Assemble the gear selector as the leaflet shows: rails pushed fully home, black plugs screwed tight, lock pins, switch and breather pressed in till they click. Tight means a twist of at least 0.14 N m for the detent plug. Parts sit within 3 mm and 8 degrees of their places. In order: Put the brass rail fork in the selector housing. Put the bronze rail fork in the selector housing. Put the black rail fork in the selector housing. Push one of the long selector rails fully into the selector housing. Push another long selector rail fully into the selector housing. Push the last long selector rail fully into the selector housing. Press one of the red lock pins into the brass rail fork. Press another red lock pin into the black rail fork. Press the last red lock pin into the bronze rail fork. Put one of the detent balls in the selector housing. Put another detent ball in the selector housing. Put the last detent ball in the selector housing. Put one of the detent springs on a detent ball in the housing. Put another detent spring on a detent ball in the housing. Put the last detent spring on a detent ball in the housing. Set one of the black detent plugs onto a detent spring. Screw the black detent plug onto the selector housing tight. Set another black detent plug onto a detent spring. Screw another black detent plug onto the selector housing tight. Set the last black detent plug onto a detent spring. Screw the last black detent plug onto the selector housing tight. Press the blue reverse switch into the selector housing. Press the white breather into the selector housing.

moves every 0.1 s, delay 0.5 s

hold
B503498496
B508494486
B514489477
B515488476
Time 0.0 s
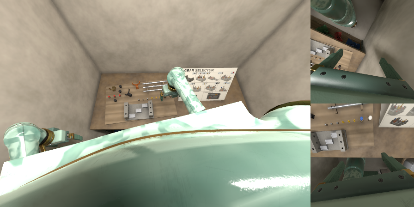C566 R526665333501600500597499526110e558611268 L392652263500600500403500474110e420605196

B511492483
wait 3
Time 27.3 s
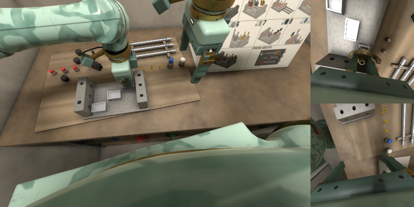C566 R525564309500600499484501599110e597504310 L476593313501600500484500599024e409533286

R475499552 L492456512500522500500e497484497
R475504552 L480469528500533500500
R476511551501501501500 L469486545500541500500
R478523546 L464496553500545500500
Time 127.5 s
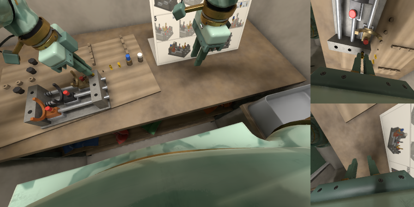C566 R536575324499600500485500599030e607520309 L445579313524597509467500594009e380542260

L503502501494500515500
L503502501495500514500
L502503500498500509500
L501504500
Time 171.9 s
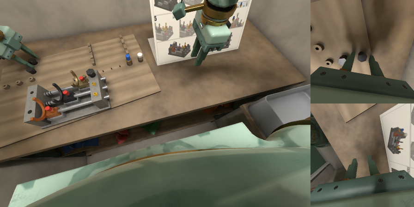C566 R536575324499600500485500599030e607520309 L363599344501599512508488599037e388544270

L520464488499472497500e481484482
L533462481498464496500
L544467474497459495500
L551475470497456495500
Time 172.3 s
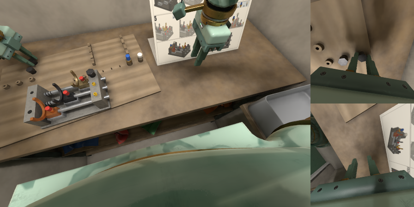C566 R536575324499600500485500599030e607520309 L363599344501599512508488599024e388544270

L554483468497456495500
L556488467497456495500
L557491466497456495500
L557494467497456496500
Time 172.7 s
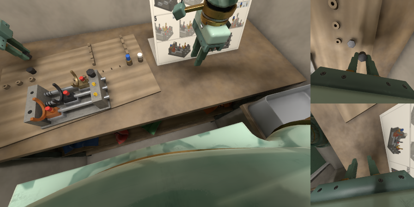C566 R536575324499600500485500599030e607520309 L371586340500599512469489594023e381539262

L557496467497455496500
L556497467497456497500
L557498466497456497500
L558499466497455498500
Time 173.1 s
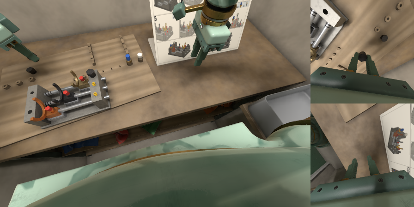C566 R536575324499600500485500599030e607520309 L394577327499600509416495554023e375532253

L557501467497456498500
L555503468498457498500
L544505474498465499500
L531507481498475499500
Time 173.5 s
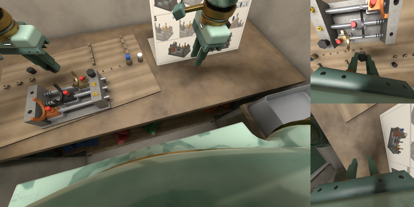C566 R536575324499600500485500599030e607520309 L418576313499600505400500491023e375524252

L517505489499486499500
hold
L501500499500499500500
hold
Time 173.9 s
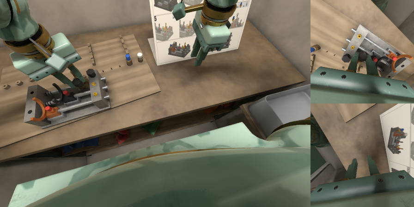C566 R536575324499600500485500599030e607520309 L443577299499600502428501431023e382514260

L500499500
hold
L500498500
L501496500500500499500
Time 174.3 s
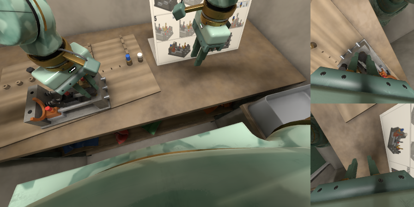C566 R536575324499600500485500599030e607520309 L451579294500600500446500416023e387510264

hold
hold
L501499500
hold
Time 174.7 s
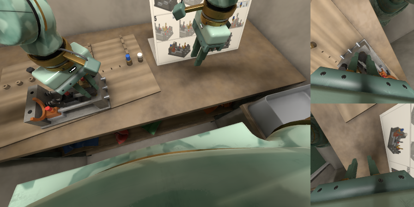C566 R536575324499600500485500599030e607520309 L451579294499600500447500415023e387510264

hold
L500503499
L500506499501500501500
L500506499
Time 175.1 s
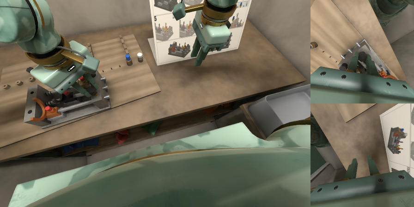C566 R536575324499600500485500599030e607520309 L451578294500600500447500415023e387510264

L500504500
L500502500
hold
hold
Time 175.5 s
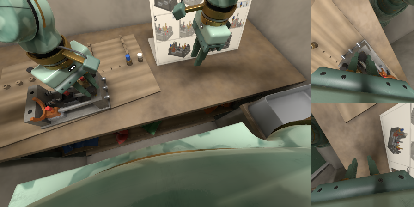C566 R536575324499600500485500599030e607520309 L452578294500600500447500415023e387510264

L501501500500525500500
L501501500500550500500
L501501500500559500500
L501501500500559500500
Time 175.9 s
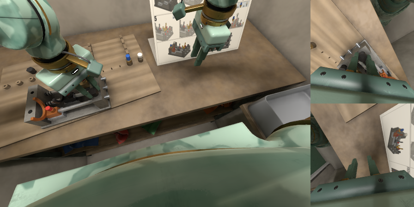C566 R536575324499600500485500599030e607520309 L452580294499600501447500415023e388511265

L501501500500559500500
L501501500500560501500e498523504
L501500499500560501500
L501500499500559501500
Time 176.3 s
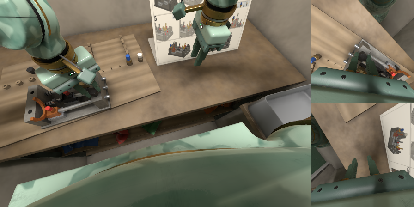C566 R536575324499600500485500599030e607520309 L452580294500600501420500440023e387514265

L501500499500559501500
L501500499500559501500
L501500499501559501500e502522503
L501500499501559501500
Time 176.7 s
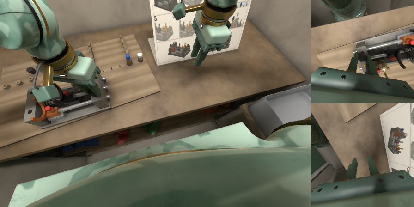C566 R536575324499600500485500599030e607520309 L452580294500600501403500525023e385522266

L500500499501559501500
L500500499501559500500e504522502
L500500499501558500500
L500500499501559500500
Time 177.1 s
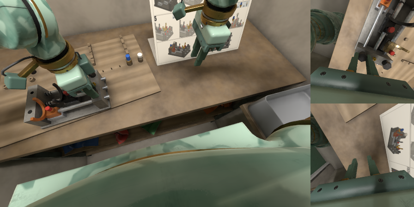C566 R536575324499600500485500599030e607520309 L452580294500600500460500592023e385530267

L500500499501559501500
L500500500501558500500e504509501
L500500500501559500500e500502499
L500500500501558500500e501500500
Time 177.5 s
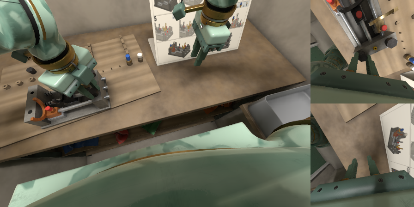C566 R536575324499600500485500599030e607520309 L452580294500600500547500588023e386540268

L500500500500558500500e500502500
L500500500501559500500e500500500
L500500500501559500500e501500500
L500500500500559501500e500500500
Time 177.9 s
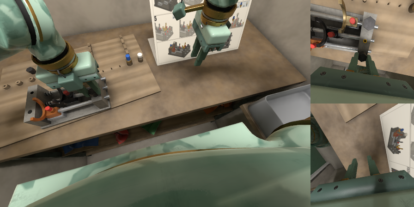C566 R536575324499600500485500599030e607520309 L452580293500600500598500518023e387546269

L500500500500559501500e502504501
L500499500501559501500
L501499500501559500500
L501499500500555500500
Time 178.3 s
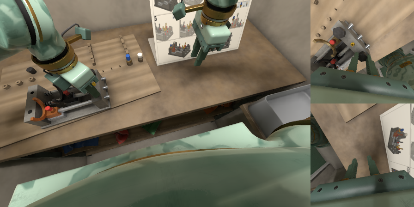C566 R536575324499600500485500599030e607520309 L452580293500600500576500435023e387546268

L501499500501534500500
L501499500501512500500
hold
hold
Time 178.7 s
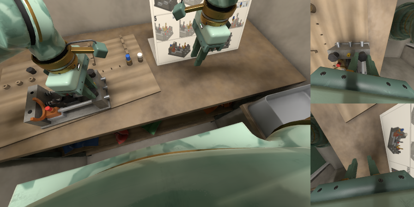C566 R536575324499600500485500599030e607520309 L451580294500600500497500400023e388548268

L501499500500500500513
hold
hold
L500500499
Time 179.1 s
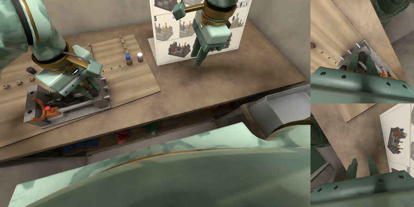C566 R536575324499600500485500599030e607520309 L452580294500600501446500416023e390553269

L500500499501495500500
L500500499501475500500
L500501499500453500500e495487499
L499501499500443500500
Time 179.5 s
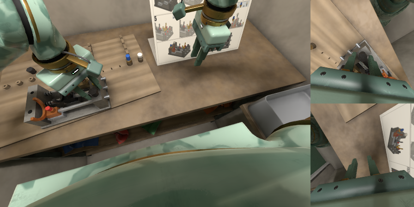C566 R536575324499600500485500599030e607520309 L452580294500600500446500416036e390553269

L499500499500441499500
L500499499500441499500
L501499499500441500500e496481499
L501499499500442500500
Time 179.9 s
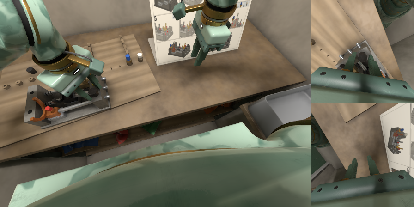C566 R536575324499600500485500599030e607520309 L452581294499600501461501408036e389551269

L501499499500442499500
L500499499501442499500
L500499499501441500500
L501499500500441500500
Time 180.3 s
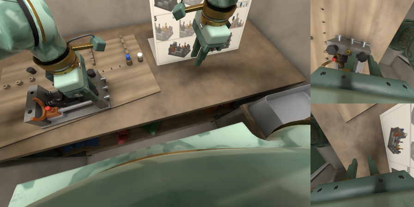C566 R536575324499600500485500599030e607520309 L452581294499600500547500412036e386543268

L501499500500441499500
L500500500500441499500
L500499499500442500500e501485499
L501499500500442500500
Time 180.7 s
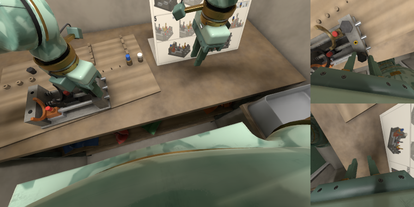C566 R536575324499600500485500599030e607520309 L452581294500600500598500480036e385534267

L501499500500442499500
L500499500500441499500
L499499500500442500500
L500500500500442500500
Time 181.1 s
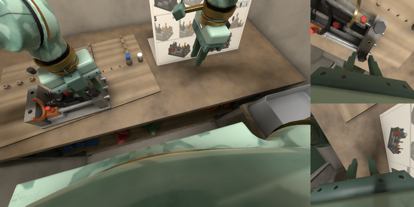C566 R536575324499600500485500599030e607520309 L452581294500600501576499565036e385525266

L500500500500442499500
L500499500500441499500
L500499500500441500500
L500499499500442500500
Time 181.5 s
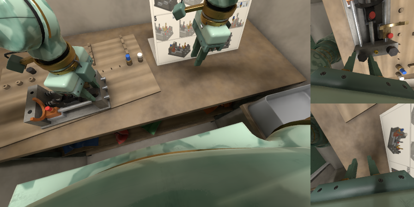C566 R536575324499600500485500599030e607520309 L452581294500600501496499600036e386518266

L499499499500442499500
L499499499500442499500
L499500499500441500500
L500500499500441500500
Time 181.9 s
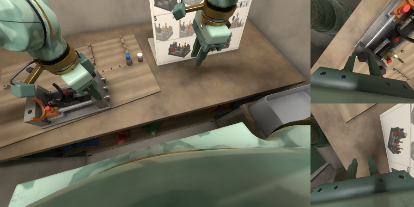C566 R536575324499600500485500599030e607520309 L452581294500600501420500559036e388509264

L500499499500446499500
L500499499500466500500
hold
hold
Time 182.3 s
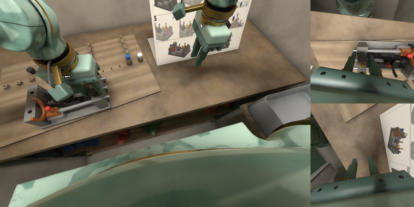C566 R536575324499600500485500599030e607520309 L452581294500600501403500475036e392500263

hold
L500499500501500500464
hold
hold
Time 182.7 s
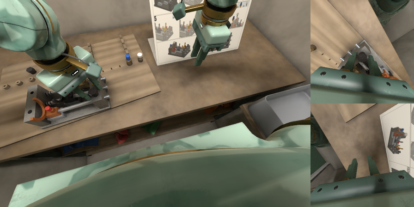C566 R536575324499600500485500599030e607520309 L452581294499600500446500416036e397492262

hold
L500500499500514500500
L501500499500538500500
L501500499500553500500
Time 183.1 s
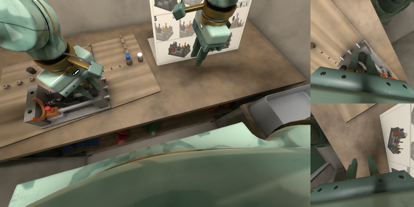C566 R536575324499600500485500599030e607520309 L452581294499600501447500415023e397492262

L501500499500558500500
L501500499500559501500
L501500499500559501500
L501500499500559501500
L501500499500559501500
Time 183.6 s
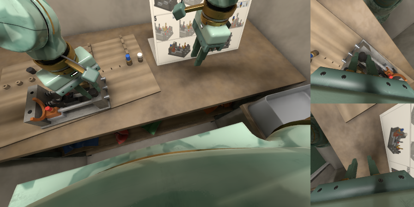C566 R536575324499600500485500599030e607520309 L452581294499600501426500432023e395495262

L501500499500559501500
L501500499500559501500
L500500499501559501500
L500500499501558501500
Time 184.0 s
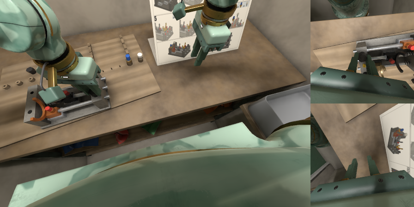C566 R536575324499600500485500599030e607520309 L452581294500600501401500515023e390504263

L500500499501558501500
L500500499501559501500
L500500499501559501500
L500500499501559501500
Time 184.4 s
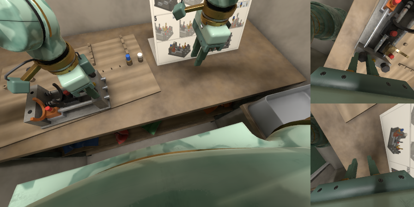C566 R536575324499600500485500599030e607520309 L452581294501600501450500587023e387513265

L500500499501559501500
L500500499501559501500
L500500499501559500500e501522502
L500500499500559500500
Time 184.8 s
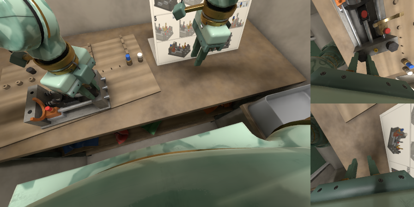C566 R536575324499600500485500599030e607520309 L452581294501600500537500593023e385521266

L500500500500558501500
L501500500501558500500
L501500500501558500500
L501500499500559501500e505522503
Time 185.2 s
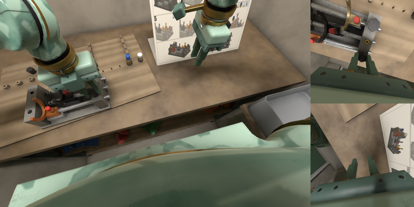C566 R536575324499600500485500599030e607520309 L452581293500600500596500529023e385529267

L501500499500559501500
L501500499501559500500
L501500499500558500500
L501500499500558500500
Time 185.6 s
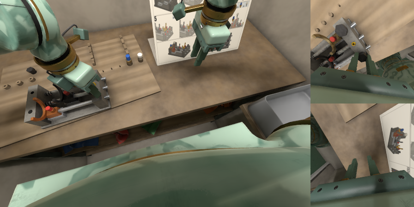C566 R536575324499600500485500599030e607520309 L452581294500600500583500444023e386538268

L501500499500545500500
L501500499500522500500
hold
hold
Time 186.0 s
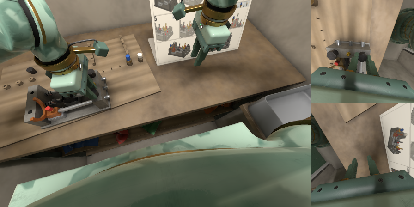C566 R536575324499600500485500599030e607520309 L452581294499600500507501400023e388547268

L501500499500500500513
hold
hold
hold
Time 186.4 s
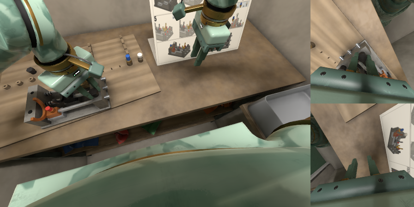C566 R536575324499600500485500599030e607520309 L452581294499600501447500415023e389553269

L500500499500495500500
L499499499500474500500e497495499
L499499500500453499500
L500499500501444499500
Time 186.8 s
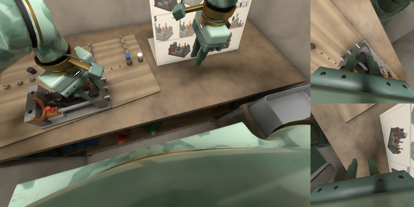C566 R536575324499600500485500599030e607520309 L452581294499600501446500416036e390553269

L500499499501442500500
L500499499500441500500
L500499499500441499500e495482498
L500499499500442499500
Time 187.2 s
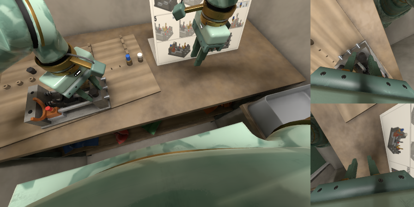C566 R536575324499600500485500599030e607520309 L452581294499600501461500408036e389552269

L501500499500442499500
L501499499500441499500
L500499499500441500500
L500499500500442500500
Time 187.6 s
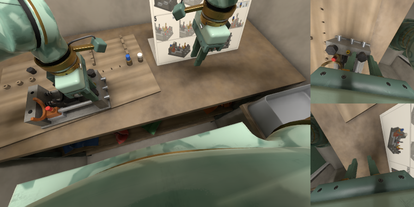C566 R536575324499600500485500599030e607520309 L452581294499600501546501411036e386542268

L501499500500442499500
L501499500500442499500e500485498
L501499500500442500500
L500500500500441500500
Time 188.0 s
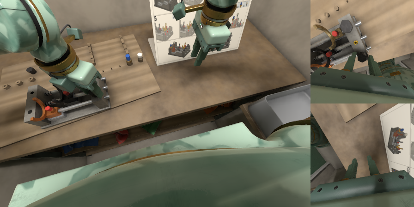C566 R536575324499600500485500599030e607520309 L452581293500600500598500482036e385534267

L500500500500441500500
L500499500500441500500
L500499500500441499500
L500499500500442499500
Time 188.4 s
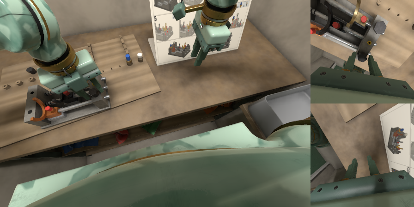C566 R536575324499600500485500599030e607520309 L452581293501600500576499565036e385526266

L500499499500442500500
L500499500500442500500
L500499500500441499500
L499500499500441499500
